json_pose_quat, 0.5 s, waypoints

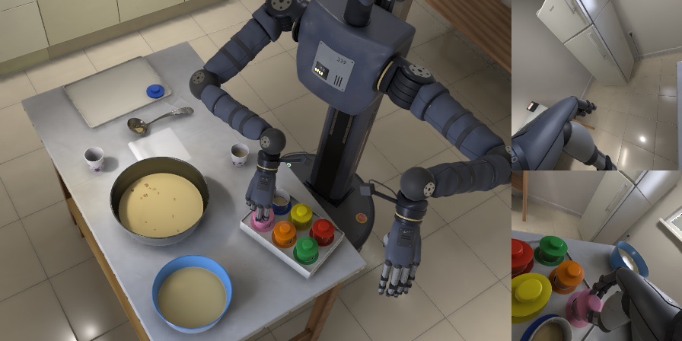R 486 87 91, 0 1 -100, 88 47 1, 23, tips 14 25 124, 24 63 126, 6 64 125, -10 43 57, -22 41 52. L 538 472 336, 0 0 -100, -85 -52 0, 96, tips 15 12 123, 21 -106 124, 4 -106 125, -13 -107 122, -28 -104 102. Base. Camera 1254 585 1522, -48 -34 -80, -66 75 8
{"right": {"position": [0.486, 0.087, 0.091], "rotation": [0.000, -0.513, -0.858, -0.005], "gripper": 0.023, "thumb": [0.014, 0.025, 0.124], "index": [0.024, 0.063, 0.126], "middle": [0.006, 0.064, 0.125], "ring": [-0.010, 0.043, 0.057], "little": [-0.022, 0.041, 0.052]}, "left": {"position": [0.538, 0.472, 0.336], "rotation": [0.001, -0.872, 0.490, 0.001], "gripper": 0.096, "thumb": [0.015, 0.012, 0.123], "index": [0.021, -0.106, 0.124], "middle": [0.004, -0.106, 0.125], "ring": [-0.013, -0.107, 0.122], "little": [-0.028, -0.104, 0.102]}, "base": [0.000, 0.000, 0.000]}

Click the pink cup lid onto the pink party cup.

{"right": {"position": [0.488, 0.085, 0.108], "rotation": [0.000, -0.514, -0.858, -0.001], "gripper": 0.008, "thumb": [0.016, 0.035, 0.123], "index": [0.023, 0.058, 0.125], "middle": [0.006, 0.061, 0.124], "ring": [-0.010, 0.042, 0.057], "little": [-0.021, 0.041, 0.053]}, "left": {"position": [0.539, 0.472, 0.336], "rotation": [0.000, -0.872, 0.490, 0.001]}}
